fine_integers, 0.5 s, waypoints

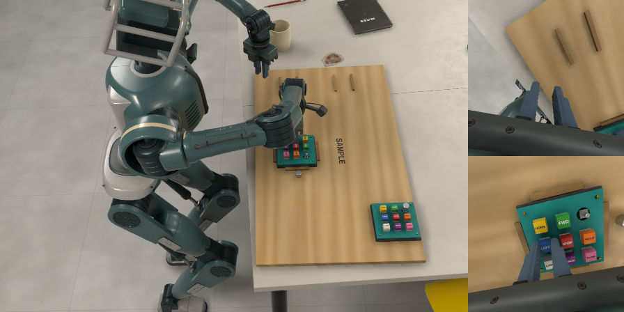R 414 59 50, 0 -2 -100, -1 -100 2, 17. L 318 310 111, 1 0 -100, 74 -67 0, 22. Base. Camera 346 -1206 1450, -7 65 -76, 100 1 -8
41406,5922,4989,31245,-81,39,1658,31820,31007,11081,-28702,-12748,-132,2151,0,0,0

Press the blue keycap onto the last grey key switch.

41418,5916,5488,31279,-73,-102,3158,31973,31054,11043,-28701,-12749,-90,2151,-6,13,0
